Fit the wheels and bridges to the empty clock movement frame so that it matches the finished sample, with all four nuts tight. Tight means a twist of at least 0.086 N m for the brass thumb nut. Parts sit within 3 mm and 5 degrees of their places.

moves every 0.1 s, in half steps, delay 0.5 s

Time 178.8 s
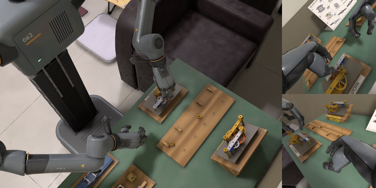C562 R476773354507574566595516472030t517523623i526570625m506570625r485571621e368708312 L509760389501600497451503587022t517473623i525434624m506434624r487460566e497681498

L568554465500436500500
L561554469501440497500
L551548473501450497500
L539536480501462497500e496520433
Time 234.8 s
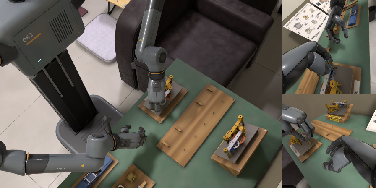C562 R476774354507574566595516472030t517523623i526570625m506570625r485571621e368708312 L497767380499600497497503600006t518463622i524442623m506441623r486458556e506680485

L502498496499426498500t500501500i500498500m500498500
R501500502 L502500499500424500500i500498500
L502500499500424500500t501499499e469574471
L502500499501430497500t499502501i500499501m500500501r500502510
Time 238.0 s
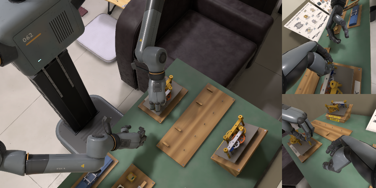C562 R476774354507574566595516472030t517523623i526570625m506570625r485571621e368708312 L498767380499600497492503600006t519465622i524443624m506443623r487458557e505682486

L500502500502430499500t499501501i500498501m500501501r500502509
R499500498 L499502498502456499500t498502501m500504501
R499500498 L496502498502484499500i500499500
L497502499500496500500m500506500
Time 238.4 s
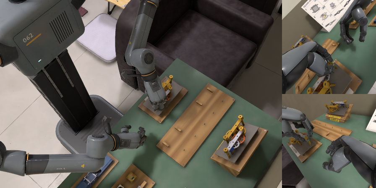C562 R476774354507574566595516472030t517523623i526570625m506570625r485571621e367708312 L498767379500600497447502585012t518468623i525440624m506441624r487458557e499695487

L498502501500498500500t500492498i500505499m500504498
L498502501500498500500t502477492i499512496m500510494r500499498
R500500500 L497502502500500500500t504466485i499518493m500516490r500500497
L498500501500520500500t505464483i499516494m500520489
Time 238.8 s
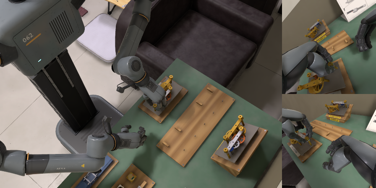C562 R476774354507574566595516472030t517523623i526570625m506570625r485571621e368708312 L498767379502600498414502551015t518470624i525437625m506441625r487460564e493708481

L498500501501544502500i499515494m500521488r500500497
L501500502501554502500t506467484r500500497e528442528
L501500502500556500500i499516493m500519489r500500497
L500500500500556500500m500518490r500500497
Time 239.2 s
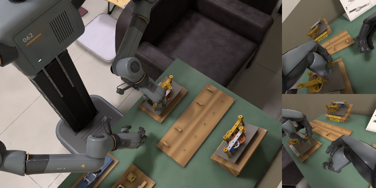C562 R476774354507574566595516472030t517523623i526570625m506570625r485571621e368708312 L498767379502600498413503549010t517468623i525442624m506442625r487460566e492709481

L500500500500556500500
L500500500498556501500m500517490r500499497
L500500500499556503500
L500500500501556502500t498469485i499517492m500515491
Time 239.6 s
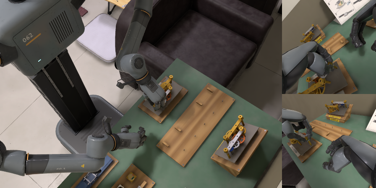C562 R476774354507574566595516472030t517523623i526570625m506570625r485571621e368708312 L498767379501600498428502570006t517465623i525442624m506443625r487460562e496702485

L500498500500552500500r500499499
L500498500500532500500
L500498500500512500500
hold
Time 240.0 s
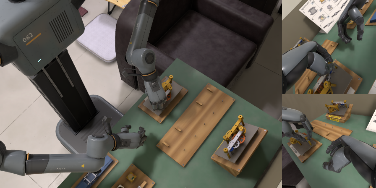C562 R476774354507574566595516472030t517523623i526570625m506570625r485571621e368708312 L498767380500600497463503593004t522464622i525442624m506445624r487460559e500690488

Lt496469485m500514492r500499499
L497498499500496500500t496477490i499514494m500511494r500499500
L497500499500482500500t498492497i500505498m500504498
L497500499500462500500t501500500i500499500m500500499r500501501e482536513
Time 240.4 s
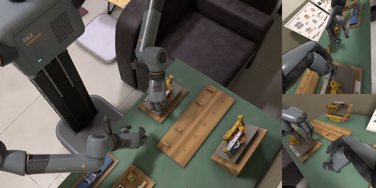C562 R476774354507574566595516472030t517523623i526570625m506570625r485571621e368708312 L498767380499600496496503600004t522464622i525442624m506445623r487458557e506680485

L497498499500444500500t501501500i500498500m500499500r500501500
L497496499500432500500t501501500i500498500m500499500
L499498498500426500500t500501500i500498500m500499500
L499500498501424497500t500503499i500497500m500498499
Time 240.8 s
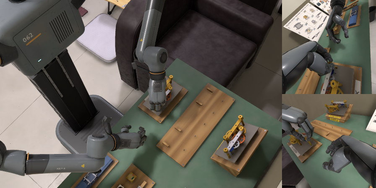C562 R476774354507574566595516472030t517523623i526570625m506570625r485571621e368708312 L498767380499600496496504600004t521464622i525441624m506445624r486457556e506680485

L499500498501422497500i500498500
L499500498502428499500t495500501i500501501m500499500r500502510e471570462
L500500500500454500500m500499501
L500502500501480497500i500503501m500499501
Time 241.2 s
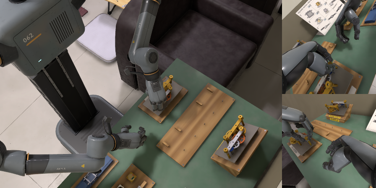C562 R476774354507574566595516472030t517523623i526570625m506570625r485571621e368708312 L498767380499600497460503592010t522467623i525439624m506442624r487458557e501690488

L501502502502492499500t498496500i499505500
Lt499495500i499506500
L500500500500498500500t499500500
L500500500500500500500t501488496i499507497m500506497r500499499
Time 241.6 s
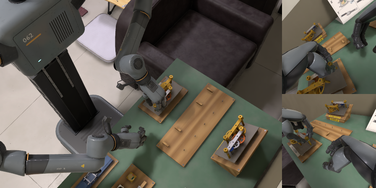C562 R476774354507574566595516472030t517523623i526570625m506570625r485571621e368708312 L498767379501600498418502557015t521470622i525437624m506440624r487459559e494706483

L499500503500520500500t503476491i499512495m500511495r500500497
L499500503500544500500t505466484i499517492m500515492
L502500503500554500500t505466483i499518492m500516492r500500497
L504498502500556500500t505466483m500516492r500500497e527440526
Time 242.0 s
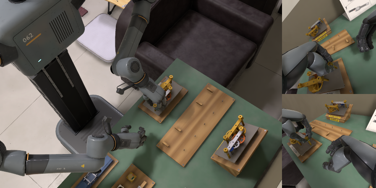C562 R476774354507574566595516472030t517523623i526570625m506570625r485571621e368708312 L498767379501600499413502549011t517468624i525441625m506439625r487460567e492709481

L503498501498556501500t504467483i499518491r500500497
L503498501498558501500t502468483i498519491r500500497
L501498502500558500500m500514493r500500497
L500498500500558500500
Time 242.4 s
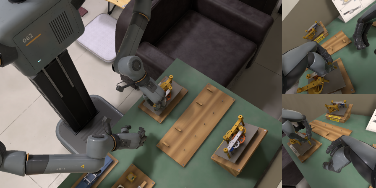C562 R476774354507574566595516472030t517523623i526570625m506570625r485571621e368708312 L497767379501600499421502562006t517465623i524443625m506441624r487460564e494705483

L500498500500558500500t497469484i498521491m500513493r500499498
L503498501500552500500e533440481
L503498501498532501500t496471485i499517492m500515492r500499499
L504498500498512501500
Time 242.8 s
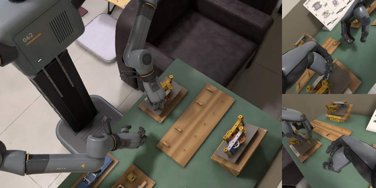C562 R476774354507574566595516472030t517523623i526570625m506570625r485571621e368708312 L498767380500600497453502588004t522463622i525442625m506443623r487460561e499693488

Lt495470485r500499499
L503498501
L503498501502498499500t495477490i499512495m500512494
L503498501502482499500t498492497i500504498m500504498
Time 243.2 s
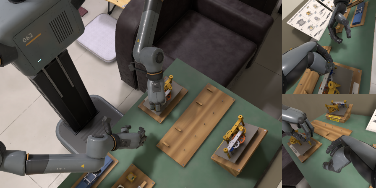C562 R476774354507574566595516472030t517523623i526570625m506570625r485571621e368708312 L497767380499600497492503600002t523462622i524444624m506442624r487459558e505682486

L503498501500462500500t501500500i500499500m500499500r500501501
L503498501500444500500t501501500i500499500
L502496499500432500500i500499500m500499500
L502498499499426498500t500501499i500499499m500499499e467568496
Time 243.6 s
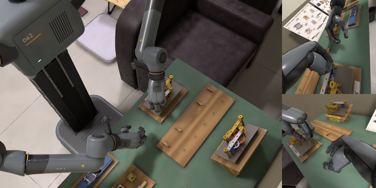C562 R476773354507574566595516472030t517523623i526570625m506570625r485571621e368708312 L497767380498600496497504600002t522462622i524444624m506442624r487458557e506680485

L503500501501424497500t500503499i500497499m500497499
L502500499502426499500
L499502498500430500500t494504501i500497501m500501501r500501509
L497502499499456498500t494504501i500496501
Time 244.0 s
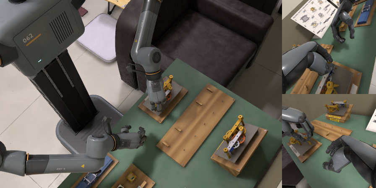C562 R476774354507574566595516472030t517523623i526570625m506570625r485571621e368708312 L497767380499600497472503596007t523465623i525442624m506440624r487459558e502688488

L497502499502482499500t495504501m500503501
Lm500504500
L499500498502498499500m500505500
L498500501500498500500m500505500
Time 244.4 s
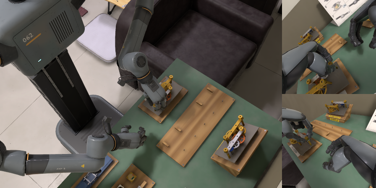C562 R476774354507574566595516472030t517523623i526570625m506570625r485571621e368708312 L498767379501600498425502567014t523468622i525439623m506437623r487459558e495703485

L498500501500502500500t500492498i500503499m500503498
L498502501500522500500t502478493i499510497m500509494r500500497
L498502501500544500500t504467486i499516494m500515490e524454525
L499498503500554500500t504468486i499515495m500517491r500500497
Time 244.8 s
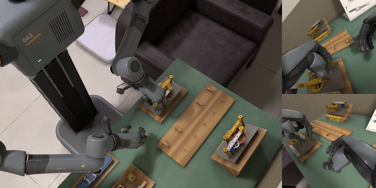C562 R476774354507574566595516472030t517523623i526570625m506570625r485571621e368708312 L498767379502600498413502549018t517472623i525435624m506440625r487460567e492709481

L501498502500556500500m500518490r500500497
L502498499498556501500i499514495m500518491r500500497
L502498499498556501500m500517491r500500497
L500498500500556500500r500500497
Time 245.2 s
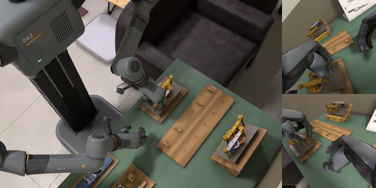C562 R476774354507574566595516472030t517523623i526570625m506570625r485571621e368708312 L498767379502600499416502554011t517468622i525438623m506442624r487460566e492708482

L500498500501558502500
L499498498501558502500t498472486i499514494m500515492r500499497
L499498498498552501500
L497498499498532501500t495473487i499515494m500513493
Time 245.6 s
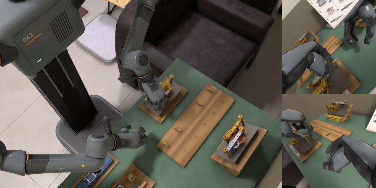C562 R476774354507574566595516472030t517523623i526570625m506570625r485571621e368708312 L498767380501600497444503583006t519464622i525441623m506443624r487460562e497697487

Lt493474487i499516493m500512493r500499499
hold
L496498498
L496498498500498500500t497480491i499513495m500509495r500499500
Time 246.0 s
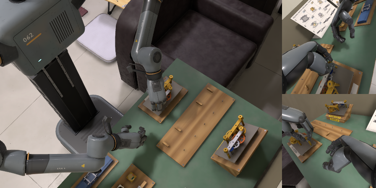C562 R476774354507574566595516472030t517523623i526570625m506570625r485571621e368708312 L498767380499600497484503599003t524463621i525440623m506446623r487459559e503685487

L496498498500486500500t498493498i500504499m500503499r500499500e497508502
L495496496500474500500t500501500i500499500m500499500r500501500
L494496497500468500500i500499500m500498500r500501500
L495496499500470500500t500501500i500498500m500498500
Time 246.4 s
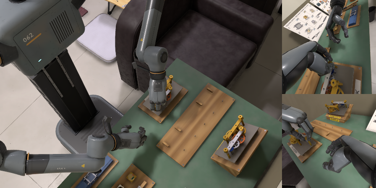C562 R476774354507574566595516472030t517523623i526570625m506570625r485571621e368708312 L498767380499600496497504600004t522463622i525439624m506446623r487458557e505680486

L496490498500480500500i500498500m500498500
L496484498t500503500i500496500m500497500
L496482498t501502499i500498500m500497499
L500486500i500501500
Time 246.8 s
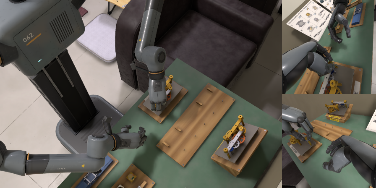C562 R476774354507574566595516472030t517523623i526570625m506570625r485571621e368708312 L498767380499600496488503599007t521465622i525438624m506446623r486457557e504682486

R501500502 L501490502t498502500i500502500m500494500r500501504
Lt497503501i500501500m500494501r500501505
Lt496503502i500499501r500501507
Lm500498501r500500506
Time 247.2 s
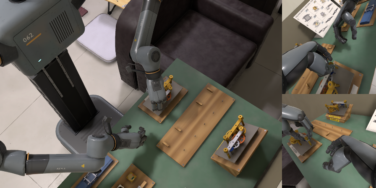C562 R476774354507574566595516472030t517523623i526570625m506570625r485571621e368708312 L498765380499600496474503597012t521467622i525435624m506442624r487458557e502685488

Lt498505501i500495501m500495501
R496498498 L502492499t499510500i501490500m500490500
R493496495 L502482499t499514500i501486500m500486500r500500501
R489492493 L502464499
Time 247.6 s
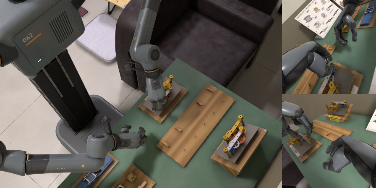C562 R476774354507574566595516472030t517523623i526570625m506570625r485571621e368708312 L498763380499600496474503596017t520470622i525436624m506436623r487459560e503684488

R485486490 L499446503
R481478488 L501432509
R480476489 L502428515
R481478490 L505432520
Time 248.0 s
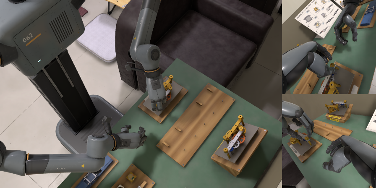C562 R476773354507574566595516472030t517523623i526570625m506570625r485571621e367708312 L498763380499600497474503596029t517476624i526431625m506430625r487459566e503684488

R483484491 L504442519
R489488493 L501460509e484500523
R494492497 L501476506e471556531
L503490510e475550521
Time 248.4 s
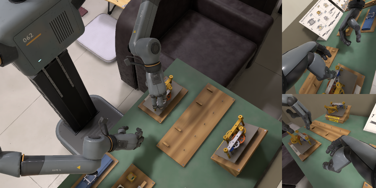C562 R473771352507575566595516472030t517523623i526570625m506570625r485571621e364706310 L498752380500600496474503596050t517486624i527420625m506420624r487459566e504676490

hold
hold
L502502499
hold
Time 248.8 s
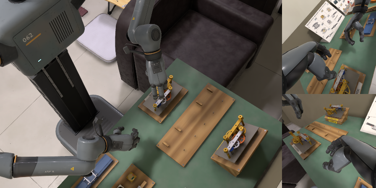C562 R470767350507575566595516472030t517523623i526570625m506570625r485571621e360703309 L499740383500600496474504596050t517487624i527420625m506420624r487459566e502667495

hold
R500500500
hold
hold
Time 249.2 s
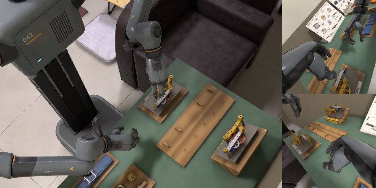C562 R469766350507575566595516472030t517523623i526570625m506570625r485571621e360703309 L499738385500600496474503596050t517487624i527420625m506420624r487459566e499673498

hold
hold
hold
hold
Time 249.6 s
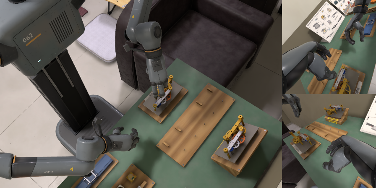C562 R469766350507575566595516472030t517523623i526570625m506570625r485571621e360703309 L499738385500600496474503596050t517487624i527420625m506420624r487459566e499673498

hold
hold
hold
hold
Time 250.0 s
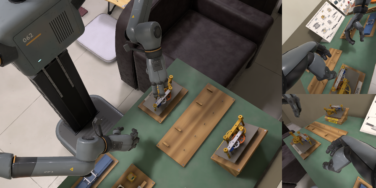C562 R469766350507574566595516472030t517523623i526570625m506570625r485571621e360703309 L499738384500600497474503596050t517487624i527420625m506420624r487459566e499673498

done
